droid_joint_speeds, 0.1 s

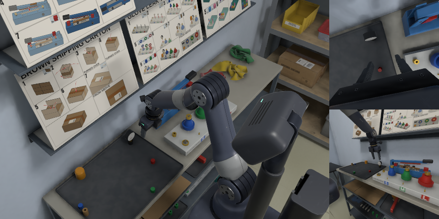R joints 7 33 93 2 42 -8, 535 -54 980, 22 -1 -98, -1 -100 1, 64. Torso joints 541. Base. Camera -157 665 2114, 45 -54 -71, -77 -64 0

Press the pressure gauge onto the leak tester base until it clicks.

[-0.20, 0.04, 0.07, -0.13, -0.19, 0.32, 0.42, 0.000, 0.000, 0.000, 0.00]
